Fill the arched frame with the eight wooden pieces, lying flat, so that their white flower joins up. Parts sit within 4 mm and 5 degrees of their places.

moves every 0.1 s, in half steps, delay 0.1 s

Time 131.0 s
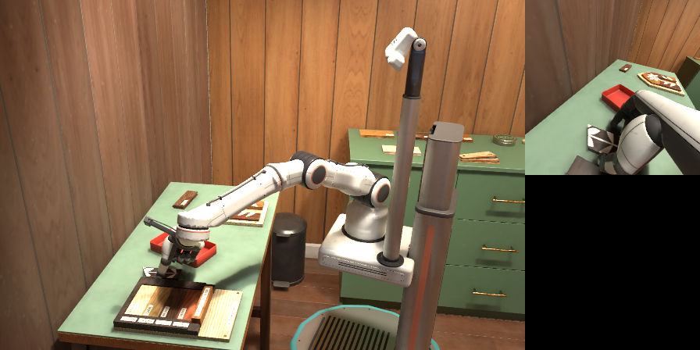C524 R426714560457590502508501600042t521521677i522606678m509562605r486557594l470555584e534644592

R504506499t497495500
R504506499t498497500
Rt498498500
Rt499499500
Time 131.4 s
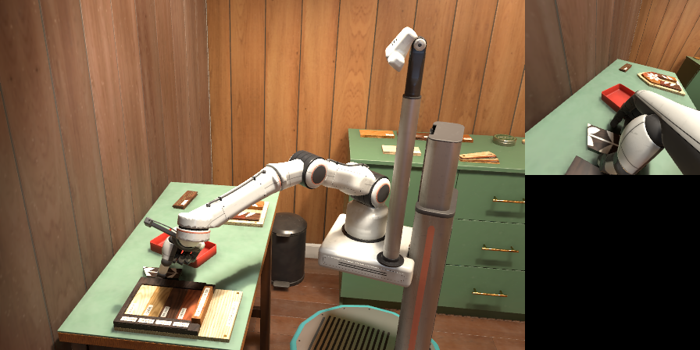C524 R426715561457590503508501600041t520521677i522606678m509562605r486557594l470555584e534644592

Rt499499500
Rt500503500i500497500
R504496499t501510500i500492500
R503494498501502502500t501514499i500488500
R504494499t501514499
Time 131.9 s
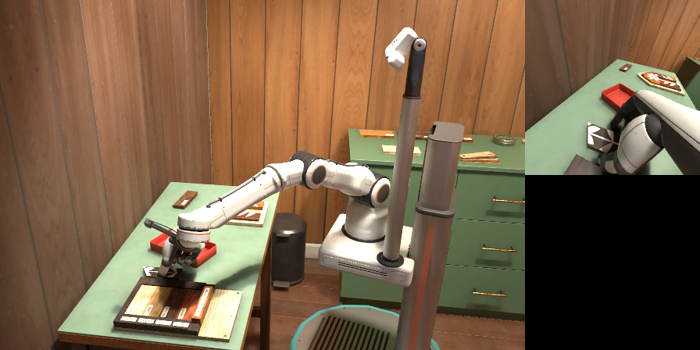C524 R426715560457590503507500600036t521525677i522603678m509562605r486557594l470555584e534644591

R504496499t500501500i499499500
Rt500504499i500495498m500500499r500500499l500500499
Rt501509498i501489497m500500495r500500496l500500497
Rt501513497i502487497l501500496
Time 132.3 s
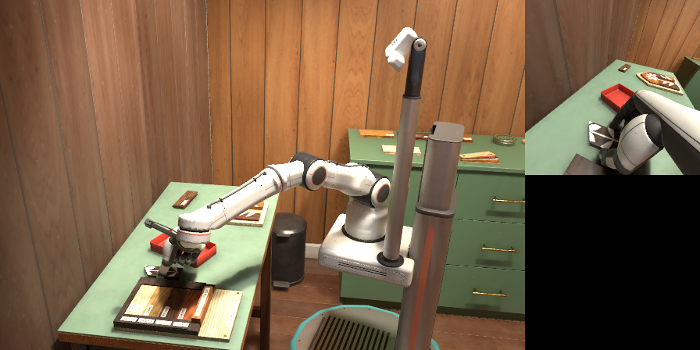C524 R426714560456590504509500600028t521531677i521599678m509562605r486557594l470555584e534645591

Rm500500495r500500496l501501496
Rt501514497i501487497m500500496r500500496l501501496
Rt501513498m500500496r500501496
Rm500500496r500501496l501501497
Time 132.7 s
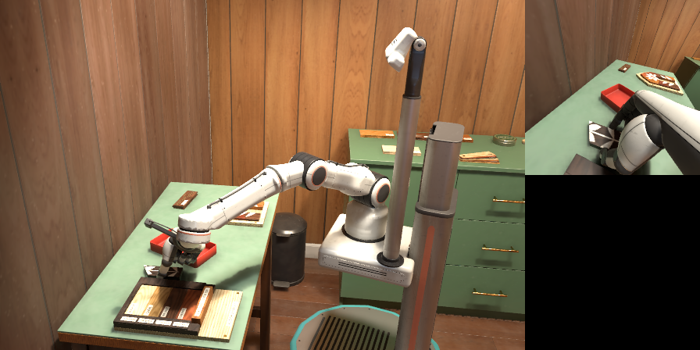C524 R426714560456590504509500600026t521532676i521597678m509562598r486557587l470556579e534645591

Rm500500496r500501496l500501497
Rm500500496r500501496l500501497
Rm500500496r500501496l500501497
R503496500
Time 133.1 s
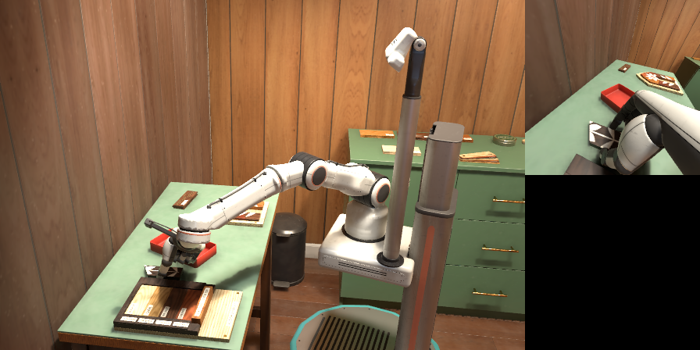C524 R426714560456590504509500600027t521532677i521597678m509562593r486558583l470558575e534645591

R503480500m500501497r499502498l500501498
R505458504
R509436513
R517428527499502498500m500501499r500502499
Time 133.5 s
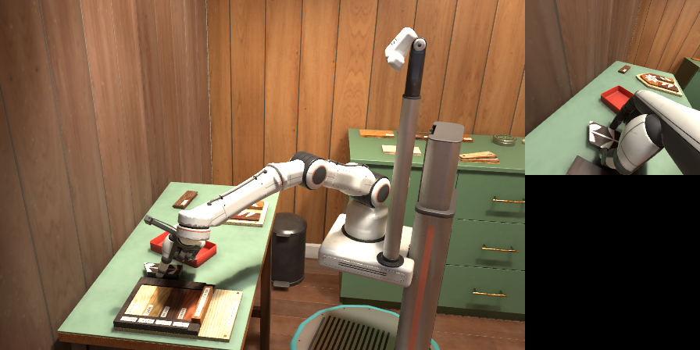C524 R426710560456590504508500600027t521532677i521597678m509563589r486560580l469559573e535643591

R529444548499502496500
R542466566
R552482579498500497500
R559490588498502497500
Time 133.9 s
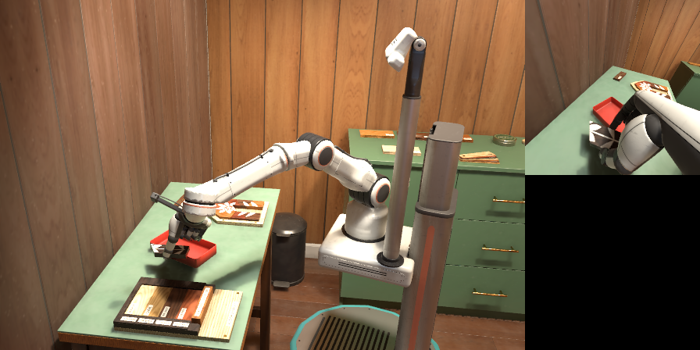C524 R433699571458591503509501600028t521532677i521597678m509564589r486561580l469559572e544623602

R561496599499504496500
R565500601500502493500
R566498605500502493500
R567498607498504494500
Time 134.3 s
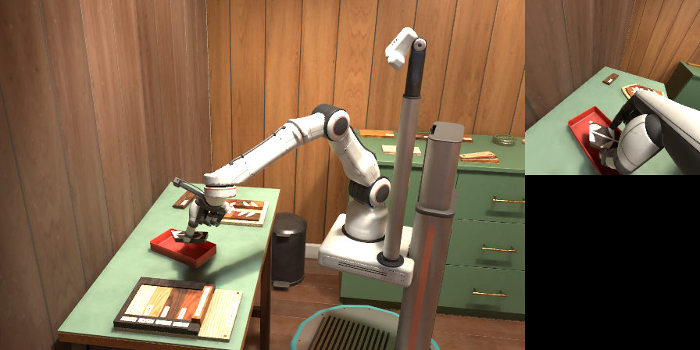C524 R447698592460592501509503600027t521532677i521597678m509564588r486561580l469559572e557607617

R567498607498504494500
R568498609500502493500t500513497i503487497
R568496609500502493500
R567498607
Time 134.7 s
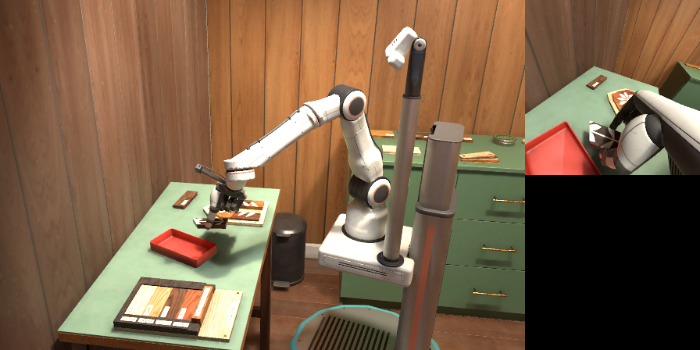C524 R459698613463593499510505599027t521532677i521597678m509564588r486562580l469559572e568599627

R567498607501504494500
R566498605500504493500
R563498605
R562498603499502496500
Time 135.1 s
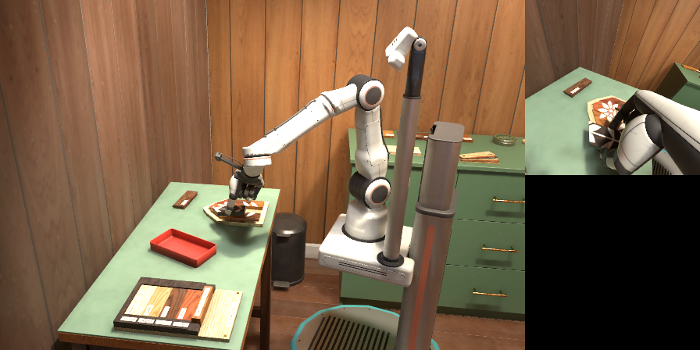C524 R475698638466594498512507599027t520532676i522597678m509564588r486562580l469559572e588594640

R555500591501504494500
R545504573501504494500
R530510552
R519516533
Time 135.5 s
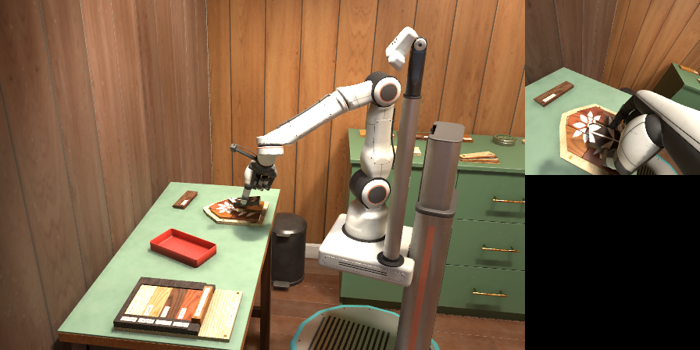C524 R487699656469595497513508599027t520532676i522597678m509564588r486562580l469559572e600594644

R510520517
R503518508
R500510503
R501504502
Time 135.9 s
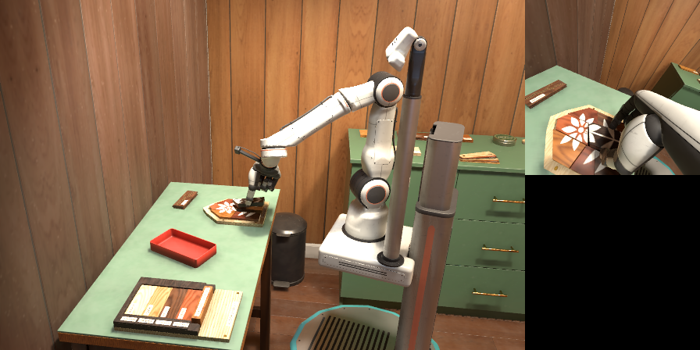C524 R488703659469595497513507599027t520532676i522597678m509564588r486562580l469559572e599594644

Rt502513498i501488498
hold
hold
hold
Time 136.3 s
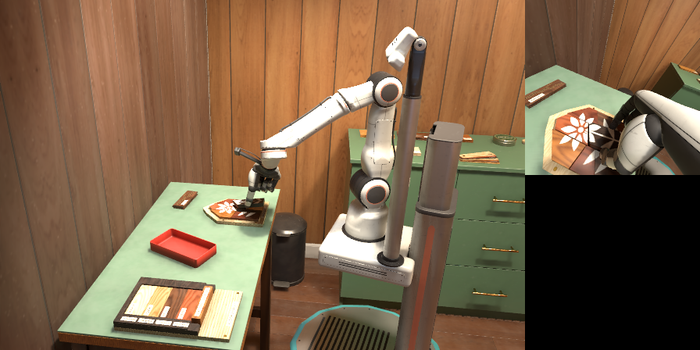C524 R488704659469595498514507599027t521532676i522597678m509564588r486562580l469559572e599594643

hold
hold
hold
R500500500
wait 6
R501504502
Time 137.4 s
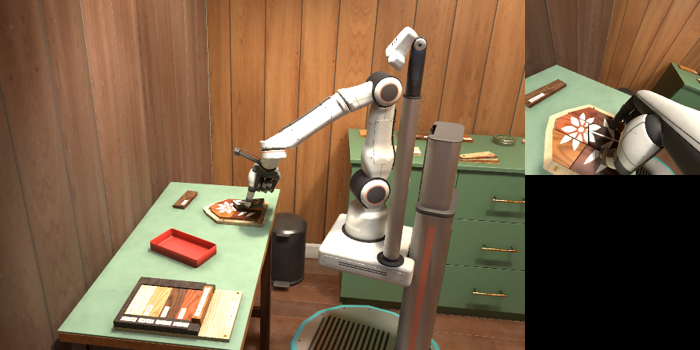C524 R488704659469595498514507599027t521532676i522597678m509564588r486562580l469559572e598594643

R501508502498502501500
R501512502
R501512502
R504506505
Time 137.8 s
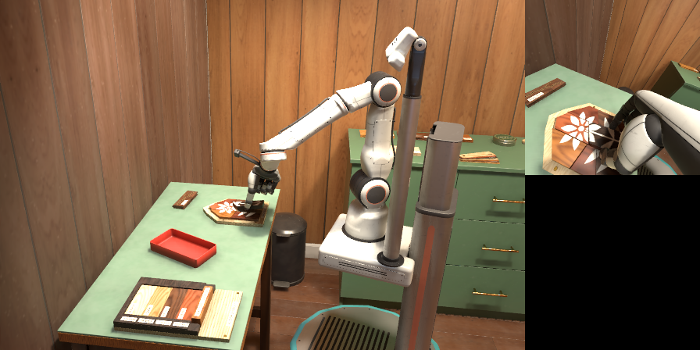C524 R488706659469595498514507599027t521532676i522597678m509564588r486562580l469559572e597594643

R503500508
R502498506
R501500504
R504502502505500504500
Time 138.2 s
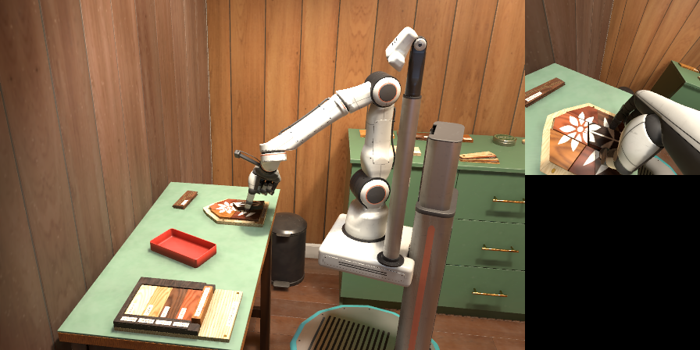C524 R488707660469595497514507599027t521532676i522597678m509564588r486562580l469559572e597594643

R504506499510502507500
R504506495511502509500
R504508495510500507500
R499504498506500505500
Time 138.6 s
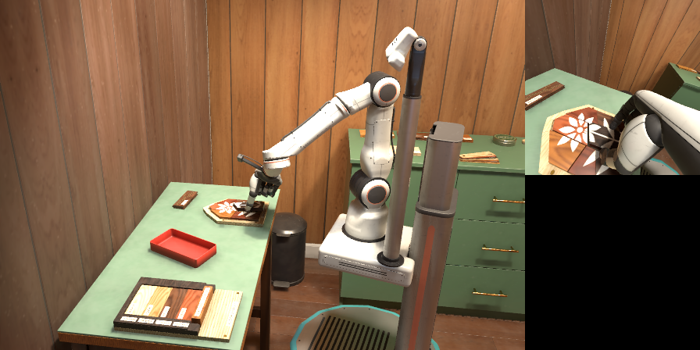C524 R489708660464593504515501599027t521532677i522597678m509564588r486562580l469559572e597594643

R493502500501500504500
R490500503
R491498504
R492498503
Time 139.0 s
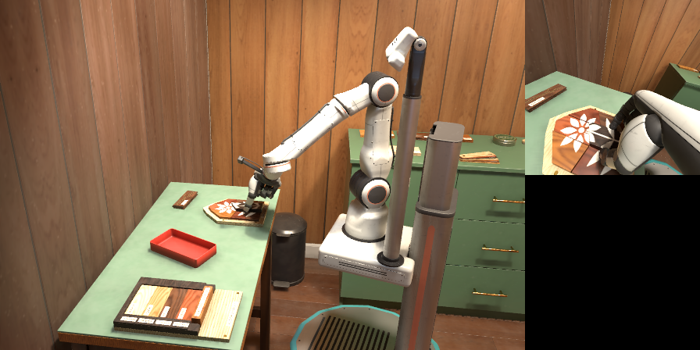C524 R487709660462592505515500599027t521532677i522597678m509564588r486562580l469559572e595594643

R494498502501500502500t503513498i501487497
hold
hold
hold
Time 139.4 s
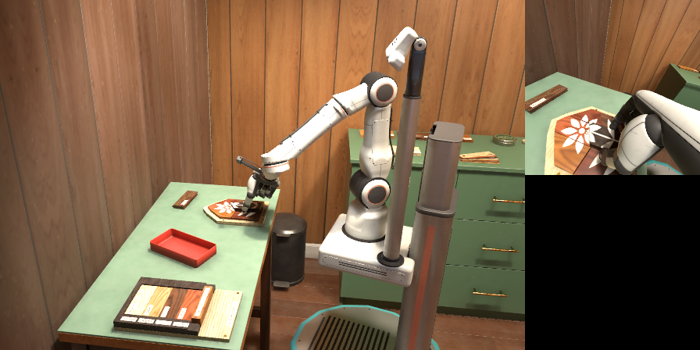C524 R486708660461592506515500599028t521532677i521597678m509564588r486562580l469559572e594594643

Rt501507499i501494499
Rt499500500i501500500
Rt500499500i500501500
Rt500498500i500501500
Rt501498500i500502500
Rt501494500i500508500m500498507r500497504l501498505
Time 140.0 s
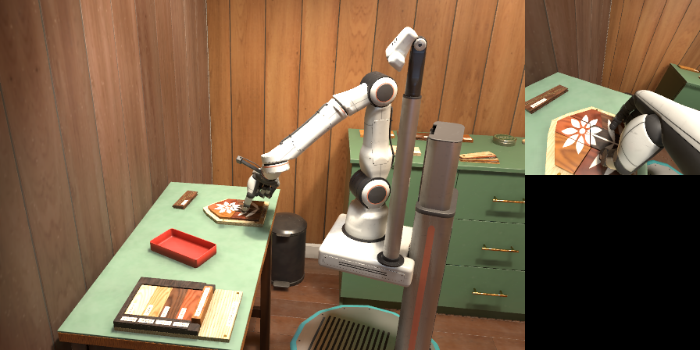C524 R486708660461592506515500599030t521530677i521599678m509564588r486562580l469559572e594594643

Rt500497500m500497510r500498504l500498505
Rt500498500m500499512r500497509l501498508
Rm499500509r500499505l501499506
Rm499501506l500500504
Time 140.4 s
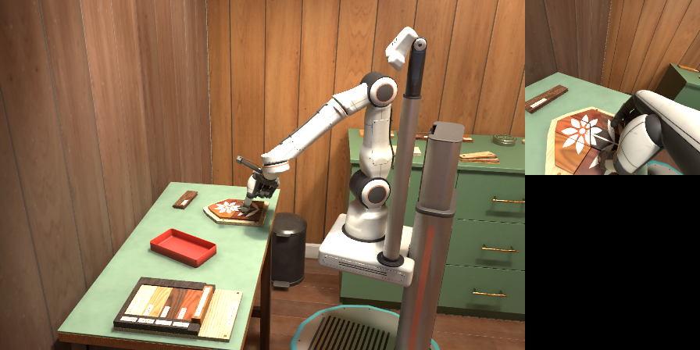C524 R486708660461592506515500599036t521526677i521606678m509562600r486558587l469556579e594594643

Rr500500503l500500502
Rm500500502l500500502
Rr500500503
Rr500500503l501500502
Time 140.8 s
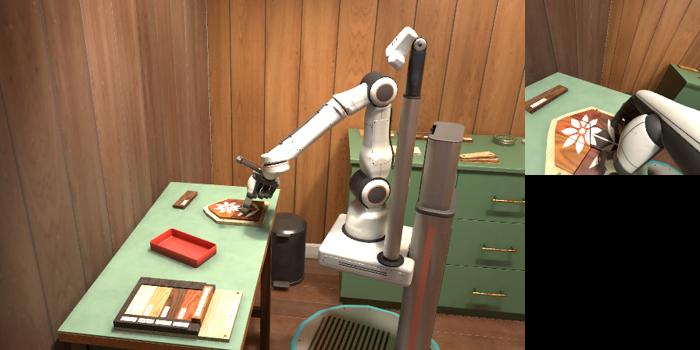C524 R486708660461592506515500599037t521526677i521607678m509562604r486558590l469556583e594594643

Rl501499501
Rr500499502l501499501
hold
R501488502t500495500i500505500
R503466500t500489500i500510500
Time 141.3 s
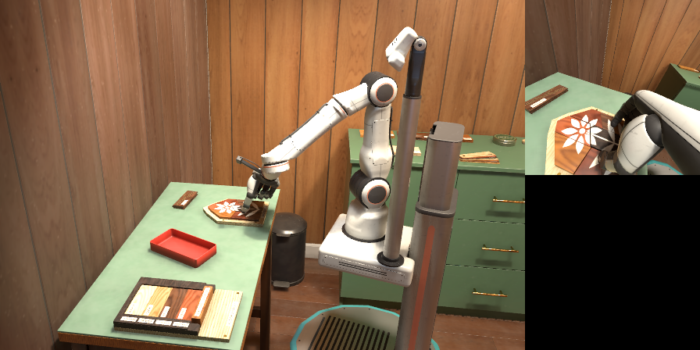C524 R486708660461592506515500599037t521526677i521607678m509562605r486557594l470555585e594594643

R504442499t500485500i500515500
R512426499t500483500i500517500
R519418499t500483500i500517500
R525418497t500482500i500517500
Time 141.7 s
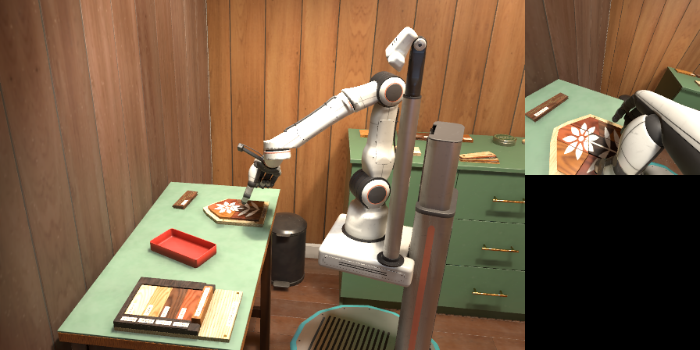C524 R488692660461592506515500599069t521505677i521629678m509562605r486557594l470555585e605594645

R526430496t501487500i500515499
R522446496t500485498i500514498
R516464498
R510478500
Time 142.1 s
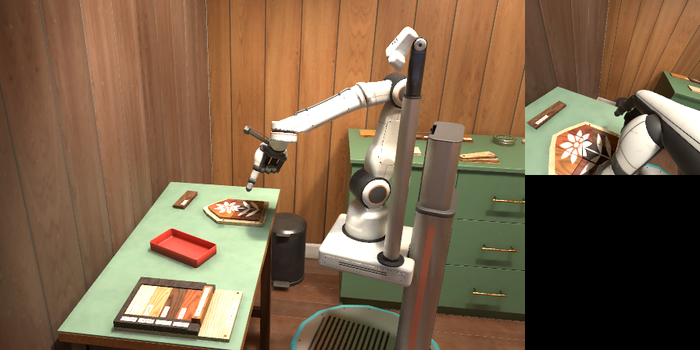C524 R493680659461592506515500599097t521486675i521647676m509562605r486557594l470555585e614595648

R504486499
R503494500
hold
hold
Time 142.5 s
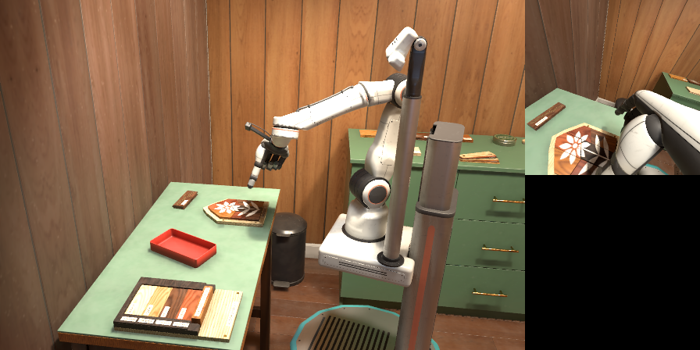C524 R493678659461592506515500599099t521485675i521648676m509562605r486557594l470555585e615596648

hold
hold
hold
hold
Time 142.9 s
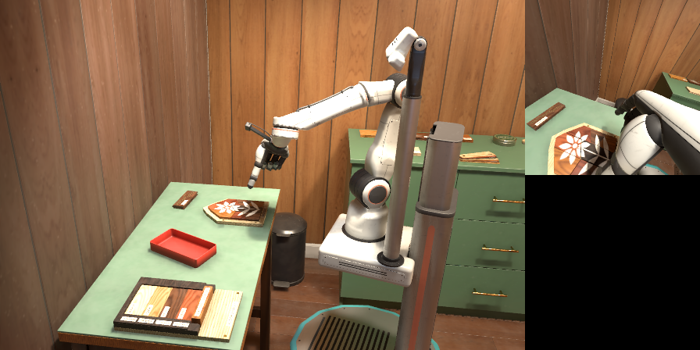C524 R493678659461592506515500599099t521485675i521648676m509562605r486557594l470555585e615596648

hold
hold
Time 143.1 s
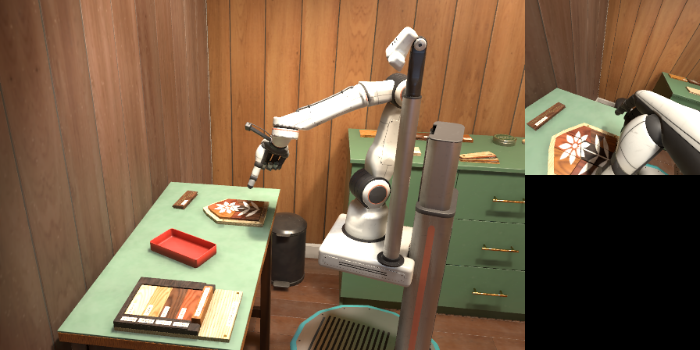C524 R493678659461592506515500599099t521485675i521648676m509562605r486557594l470555585e615596648

hold
hold
hold
hold
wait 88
done
